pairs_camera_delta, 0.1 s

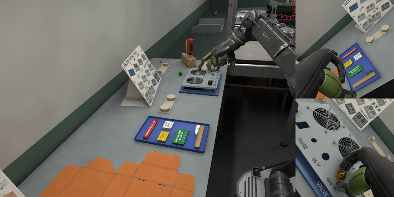R 479 -210 1648, 4 88 47, -100 6 -3, 33, tips 15 23 124, 24 71 125, 6 71 125, -10 40 66, -21 39 60. L 300 -117 944, 8 88 47, 93 11 -36, 61, tips 14 -6 125, 19 -31 88, 4 -132 119, -9 -33 67, -19 -34 62. Base. Camera 690, -7 -88 -47

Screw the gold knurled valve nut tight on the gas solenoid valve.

R: position x=+0 y=+3 z=+1 grip=-1 thumb thumb_x=+1 thumb_y=-1 thumb_z=+0 index index_x=+0 index_y=+0 index_z=+0 middle middle_x=+0 middle_y=+0 middle_z=+0 ring ring_x=+0 ring_y=+0 ring_z=+0 little little_x=+0 little_y=+0 little_z=+0 | L: position x=+0 y=+0 z=+0 grip=+1 thumb thumb_x=+0 thumb_y=+0 thumb_z=+0 index index_x=+0 index_y=+0 index_z=+0 ring ring_x=-1 ring_y=+0 ring_z=+0 little little_x=+1 little_y=+0 little_z=+0 | base forward=+0 left=+0 turn_left=+0.0
